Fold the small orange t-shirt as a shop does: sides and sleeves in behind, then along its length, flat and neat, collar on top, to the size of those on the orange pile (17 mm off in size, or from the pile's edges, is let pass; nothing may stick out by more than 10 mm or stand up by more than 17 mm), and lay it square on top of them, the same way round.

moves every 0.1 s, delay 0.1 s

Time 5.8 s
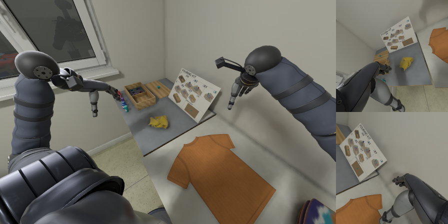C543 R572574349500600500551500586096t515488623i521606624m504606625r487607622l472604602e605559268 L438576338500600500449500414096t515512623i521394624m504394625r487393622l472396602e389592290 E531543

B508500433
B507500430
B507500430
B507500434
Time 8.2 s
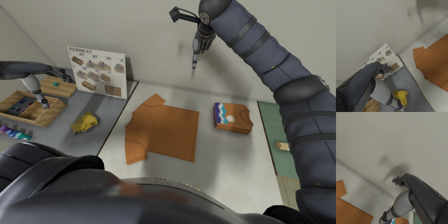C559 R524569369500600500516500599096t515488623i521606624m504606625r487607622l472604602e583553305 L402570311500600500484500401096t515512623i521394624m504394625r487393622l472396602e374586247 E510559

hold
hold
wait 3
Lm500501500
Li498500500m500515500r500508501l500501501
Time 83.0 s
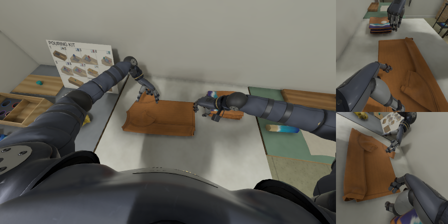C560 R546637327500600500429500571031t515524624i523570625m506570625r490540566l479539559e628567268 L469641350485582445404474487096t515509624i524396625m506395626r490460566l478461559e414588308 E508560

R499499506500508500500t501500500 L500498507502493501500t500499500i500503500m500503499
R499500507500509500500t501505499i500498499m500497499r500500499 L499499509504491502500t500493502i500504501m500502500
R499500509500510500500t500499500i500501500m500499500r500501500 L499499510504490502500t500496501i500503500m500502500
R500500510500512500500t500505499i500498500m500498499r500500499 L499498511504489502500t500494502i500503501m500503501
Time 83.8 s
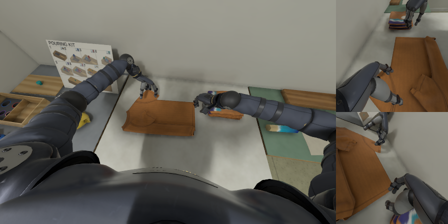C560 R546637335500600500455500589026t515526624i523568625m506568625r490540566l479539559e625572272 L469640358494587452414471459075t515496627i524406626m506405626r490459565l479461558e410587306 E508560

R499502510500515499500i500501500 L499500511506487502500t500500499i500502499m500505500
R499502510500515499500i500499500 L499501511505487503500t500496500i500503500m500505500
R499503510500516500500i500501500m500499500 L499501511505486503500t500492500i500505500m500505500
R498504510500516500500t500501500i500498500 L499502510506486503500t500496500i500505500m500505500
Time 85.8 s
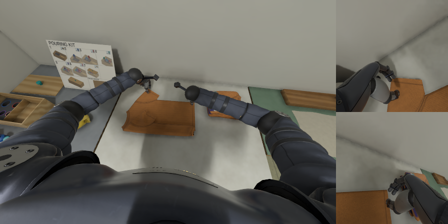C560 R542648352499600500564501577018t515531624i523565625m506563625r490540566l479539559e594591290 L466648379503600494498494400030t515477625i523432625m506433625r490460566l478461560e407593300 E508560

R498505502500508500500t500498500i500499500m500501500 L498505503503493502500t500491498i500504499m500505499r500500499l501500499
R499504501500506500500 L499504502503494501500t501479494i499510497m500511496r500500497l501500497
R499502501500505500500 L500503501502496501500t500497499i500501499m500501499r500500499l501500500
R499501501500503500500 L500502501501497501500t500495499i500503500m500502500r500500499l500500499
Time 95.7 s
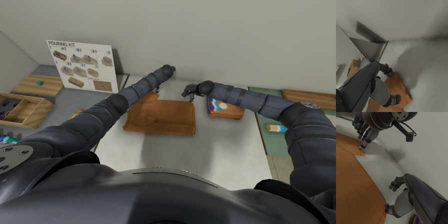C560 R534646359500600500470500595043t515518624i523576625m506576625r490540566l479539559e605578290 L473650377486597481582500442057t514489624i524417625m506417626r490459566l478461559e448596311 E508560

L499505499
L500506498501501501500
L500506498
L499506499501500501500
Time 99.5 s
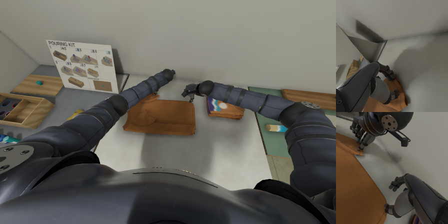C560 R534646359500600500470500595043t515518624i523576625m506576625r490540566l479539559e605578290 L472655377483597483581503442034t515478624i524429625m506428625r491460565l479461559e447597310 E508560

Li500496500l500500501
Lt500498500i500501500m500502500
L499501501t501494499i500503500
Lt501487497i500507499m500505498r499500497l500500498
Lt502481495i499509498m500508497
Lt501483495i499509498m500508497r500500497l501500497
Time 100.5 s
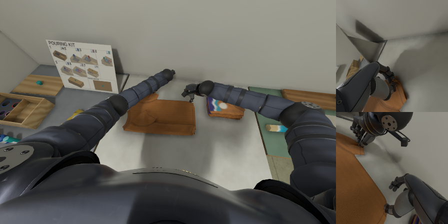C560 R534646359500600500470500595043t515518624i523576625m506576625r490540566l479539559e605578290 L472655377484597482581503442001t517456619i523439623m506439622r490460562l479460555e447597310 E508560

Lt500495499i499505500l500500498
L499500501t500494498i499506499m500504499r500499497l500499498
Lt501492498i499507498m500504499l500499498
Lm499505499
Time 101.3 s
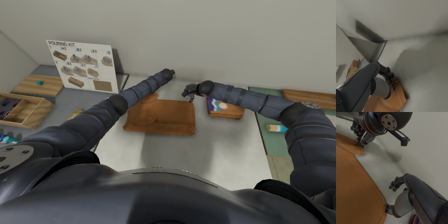C560 R534646359500600500470500595043t515518624i523576625m506576625r490540566l479539559e605578290 L471655377484597482581503442000t516456621i523441624m505443623r490459557l478459551e447597310 E508560

Lt501489496i499509498m500506498
Li499509497r500499499
L500501500
Lt501487495i499509497m500506498
Lm500506497r500499500
Li499509497
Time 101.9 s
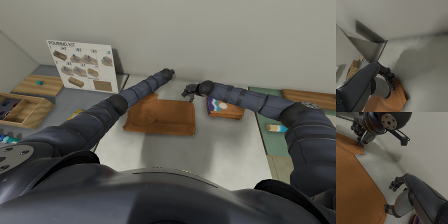C560 R534646359500600500470500595043t515518624i523576625m506576625r490540566l479539559e605578290 L471655378483597483581503442000t516456622i523442625m506444624r490457556l478458551e447597311 E508560

L500501500i499510497m500507497
Lt501486494
hold
Li498510496
Lm499507497
Lt501485494
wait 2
L500499499501500500500m500507496
L500497499504500500500
L500493498507500500500
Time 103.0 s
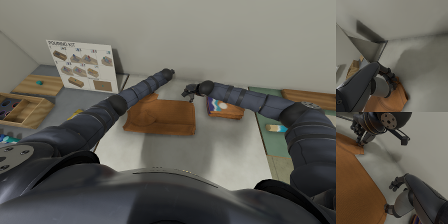C560 R534646359500600500470500595043t515518624i523576625m506576625r490540566l479539559e605578290 L471654377483597484581504442000t516456622i524443625m506445624r490457556l478458551e446597310 E508560

L500488497510500499500
L499484495514500499500
L499482494516500499500
L499483492516500499500
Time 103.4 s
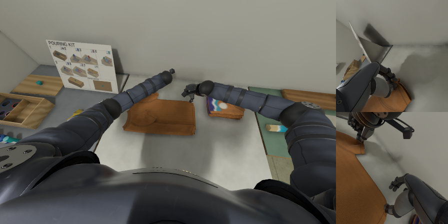C560 R534646359500600500470500595043t515518624i523576625m506576625r490540566l479539559e606578290 L471649376484599502581514443000t516456622i524443625m506445624r490457556l478458551e440600308 E508560

L499483491516500499500
L499484489516500498500
L499484487516500498500
L499485486516500499500
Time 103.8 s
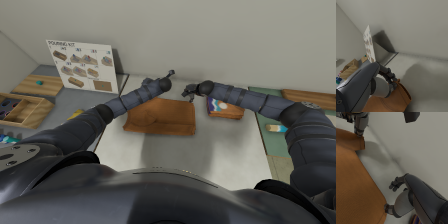C560 R534646359500600500470500595043t515518624i523576625m506576625r490540566l479539559e605578290 L471641373487596526582526448000t516456622i524443625m506445624r490457556l478458551e431603303 E508560

L499487486516500499500
L498488485515500499500e486503492
L498489484514500499500
L499490483514500499500
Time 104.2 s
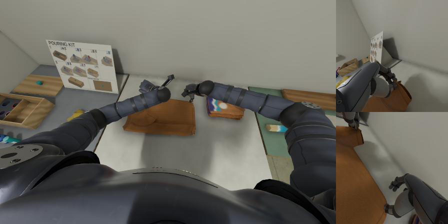C560 R534646359500600500470500595043t515518624i523576625m506576625r490540566l479539559e605578290 L470634367488587549582536455000t517456622i524443625m506445624r490457556l478458551e425606299 E508560

L499491482514500499500
L499492482513500499500e493508487
L498494482512499499500e495512483
L498496483511500499500e496512483
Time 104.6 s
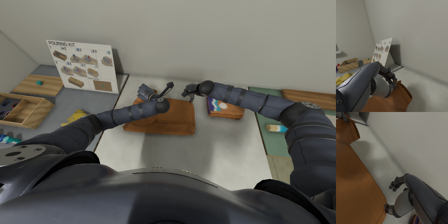C560 R534646359500600500470500595043t515518624i523576625m506576625r490540566l479539559e606578290 L470630360490575565583543464000t517456622i524443625m506445624r490457556l478458551e420608294 E508560

L499497486509500499500e497509486
L499498490506500500500e499507489
L500499494503500500500e501506491
hold
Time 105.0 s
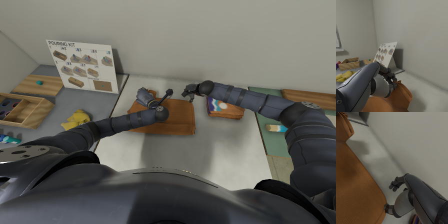C560 R534646359500600500470500595043t515518624i523576625m506576625r490540566l479539559e606578290 L469629355490567573583546469000t517456622i524443625m506445624r490457556l478458551e419613287 E508560

hold
hold
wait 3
L500499497502500500500
L499499494503500500500e500506491
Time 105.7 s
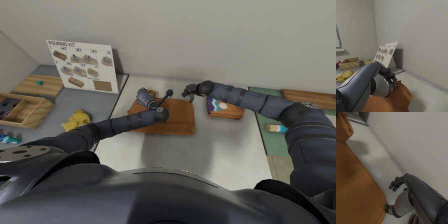C560 R534646359500600500470500595043t515518624i523576625m506576625r490540566l479539559e605578290 L469629355490567574583546469000t517456622i524443625m506445624r490457556l478458551e419613286 E508560

L499499490505500500500e500510484
L499499486507500499500e500511480
L498499483508500499500e499512477
L498500482508500499500e499511476
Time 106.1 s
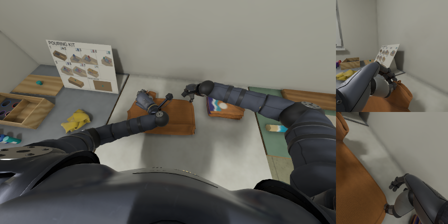C560 R534646359500600500470500595043t515518624i523576625m506576625r490540566l479539559e605578290 L469628350491561578583548472000t517456622i524443625m506445624r490457556l478458551e419617280 E508560

L499501482507500499500e500510476
L499502483507500500500e501510475
L499503483506500500500e501510475
L498503483506500499500e501508475
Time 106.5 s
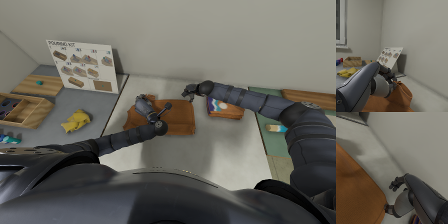C560 R534646359500600500470500595043t515518624i523576625m506576625r490540566l479539559e606578290 L468628343491552585584550478000t517456622i524443625m506445624r490457556l478458551e419622269 E508560

L498504483505500499500e501507474
L499505483504500500500e502506474
L499505485504500500500e503506475
L499506487503500500500e504505476
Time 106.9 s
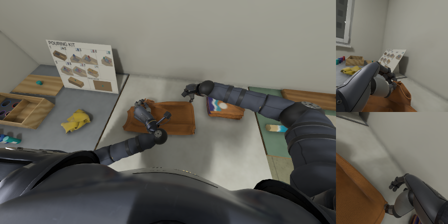C560 R534646359500600500470500595043t515518624i523576625m506576625r490540566l479539559e606578290 L468629336492546588584551481000t517456622i524443625m506445624r490457556l478458551e419625258 E508560

L499505490502500500500e504503481
L499503494e503502488
L500501497501499500500e502501494
L500500499
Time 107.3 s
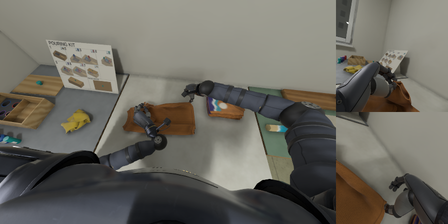C560 R534646359500600500470500595043t515518624i523576625m506576625r490540566l479539559e606578290 L467631331491543590584551483000t517456622i524443625m506445624r490457556l478458551e421626249 E508560

hold
hold
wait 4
R499499500499500499500
R496498501497500499500
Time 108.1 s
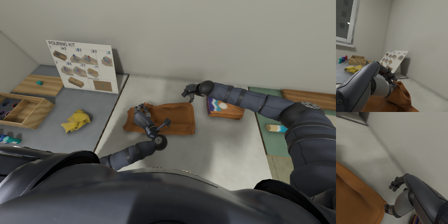C560 R534646359500600500470500595043t515518624i523576625m506576625r490540566l479539559e605578290 L467631331491543590584552484000t517456622i524443625m506445624r490457556l478458551e421627249 E508560

R493497502495500499500
R490496502494500498500i500501500m500501500
R488496502492500497500
R486495503491500497500
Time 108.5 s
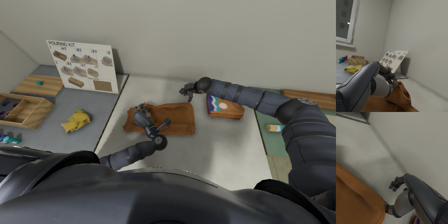C560 R532645360502600494470507595043t515518624i523576625m506576625r490540566l479539559e602576293 L467631331491543590584552484000t517456622i524443625m506445624r490457556l478458551e421627249 E508560

R485496502491500497500
R485497501491500497500t500499500
R485498501490500497500
R485498501490500497500e476494513
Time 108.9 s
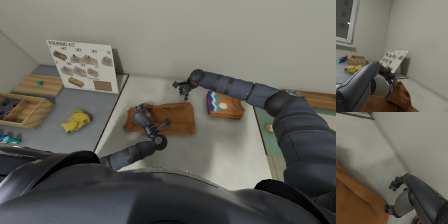C560 R525643360507597478471523593044t515517624i523577625m506577625r490540566l479539559e590574301 L467631331491543590584552484000t517456622i524443625m506445624r490457556l478458551e421627249 E508560

R485499500491500497500e476494512
R485500499491500497500i500501500
R485502498491500498500
R485502498491500498500
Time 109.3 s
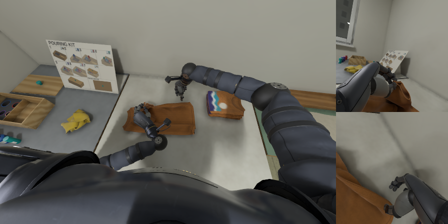C560 R519643359511593465472536589045t515517624i523577625m506577625r490540566l479539559e582572304 L467631331491543590584551484000t517456622i524443625m506445624r490457556l478458551e421627249 E508560

R485503498491500497500
R485504498491500497500t500499500m500501500
R486505497491500497500 L500500500
R488504496493500497500
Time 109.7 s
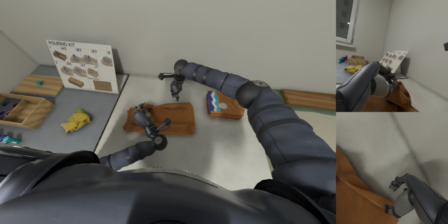C560 R512644358515587452474550583045t515517624i523577625m506577625r490540566l479539559e570573307 L467631331491543590584552484000t517456622i524443625m506445624r490457556l478458551e421627249 E508560

R492503497496500498500
R496503498497500499500
R499504496
R500506494
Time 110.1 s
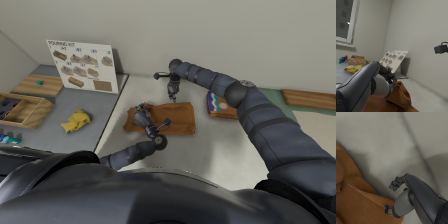C560 R509645356517582445476557578046t515516624i523577625m506578625r490540566l479539559e561574307 L467631331491543590584551484000t517456622i524443625m506445624r490457556l478458551e421627249 E508560

R501507494
R502507494
R502507494
R501507493
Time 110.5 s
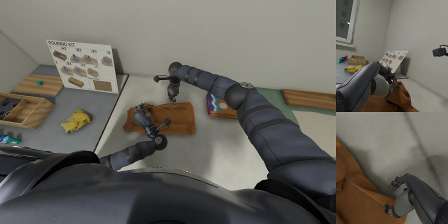C560 R509649353517582445476557578046t515516624i523577625m506578625r490540566l479539559e564576306 L467631331491543590584551484000t517456622i524443625m506445624r490457556l478458551e421627249 E508560

R501505494
R501502495
R502500493
R502500491
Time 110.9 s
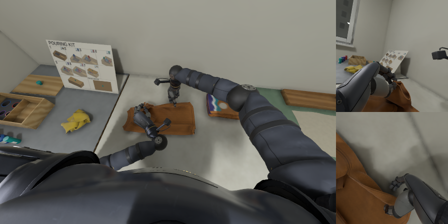C560 R509650351517582445476557578046t515516624i523577625m506578625r490540566l479539559e565577306 L467631331491543590584551484000t517456622i524443625m506445624r490457556l478458551e421627249 E508560

R502500491
R503500491
R502500493e507497500
R501500495
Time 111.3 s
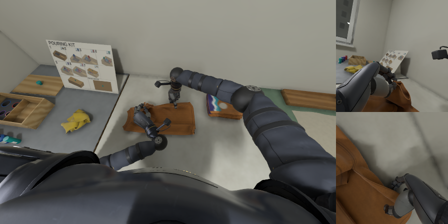C560 R511650347517582445476557578046t515516624i523577625m506578625r490540566l479539559e570577305 L467631331491543590584552484000t517456622i524443625m506445624r490457556l478458551e421627249 E508560

hold
hold
R500500499
hold
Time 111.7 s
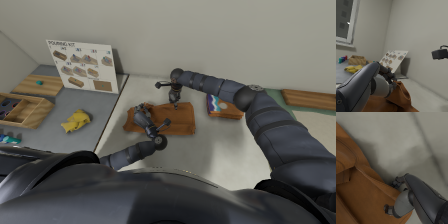C560 R511650346517582445476557578046t515516624i523577625m506578625r490540566l479539559e571577305 L467631331491543590584552484000t517456622i524443625m506445624r490457556l478458551e421627249 E508560

R501500500
R504500500
R508499500500501500500
R510498500
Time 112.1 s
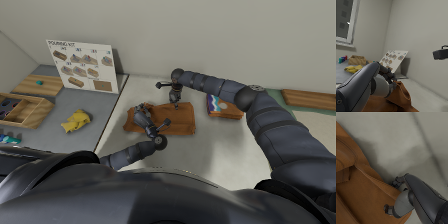C560 R512650346517582445476557578046t515516624i523577625m506578625r490540566l479539559e571577305 L467631331491543590584551484000t517456622i524443625m506445624r490457556l478458551e421627249 E508560

R510498500500501500500
R510499500500501500500
R509499500500501500500
R510499500500501500500
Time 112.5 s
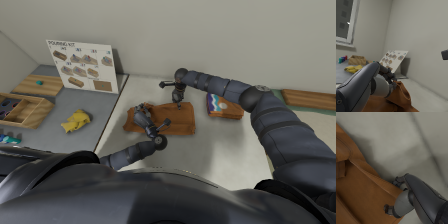C560 R516650346516582445477557579046t515516624i523577625m506578625r490540566l479539559e575576305 L467631331491543590584551484000t517456622i524443625m506445624r490457556l478458551e421627249 E508560

R510498500500502500500
R510498500
R509498500500502500500
R508499500500502500500
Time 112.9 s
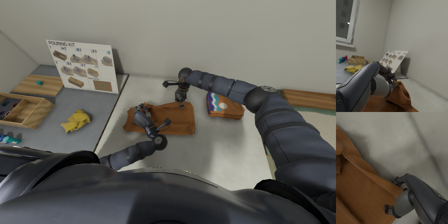C560 R521649346515582445479557579046t515516624i523577625m506578625r490540566l479539559e580576304 L467631331491543590584552484000t517456622i524443625m506445624r490457556l478458551e421627249 E508560

R509499500500502500500
R509498500500502500500
R509498500500502500500
R509498500500503500500
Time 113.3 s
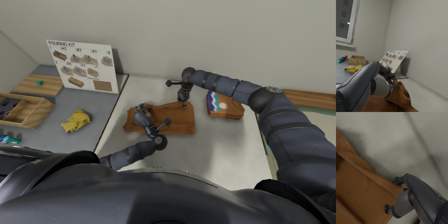C560 R524648346513582444481557580046t515516624i523577625m506578625r490540566l479539559e583576303 L467631331491543590584551484000t517456622i524443625m506445624r490457556l478458551e421627249 E508560

R508498500
R506499500500502500500
R506499500
R507499500500502500500
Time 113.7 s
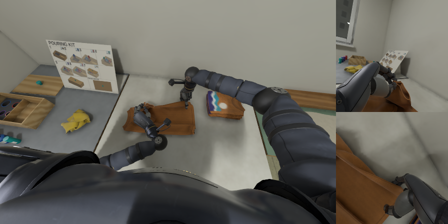C560 R528648346511582444484557581046t515516624i523577625m506578625r490540566l479539559e586575302 L467631331491543590584552484000t517456622i524443625m506445624r490457556l478458551e421627249 E508560

R508498499500503500500
R509498499499503500500
R509498500499503500500
R507498500500502500500e506496499
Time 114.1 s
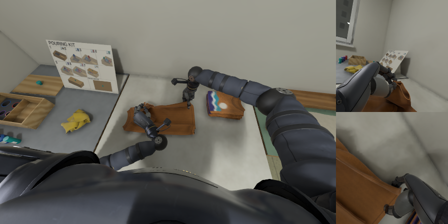C560 R531647346509582443488558581046t515516624i523577625m506578625r490540566l479539559e588575301 L467631331491543590584552484000t517456622i524443625m506445624r490457556l478458551e421627249 E508560

R505499499500502500500e505496499
R503499500500501500500
R501500500
hold
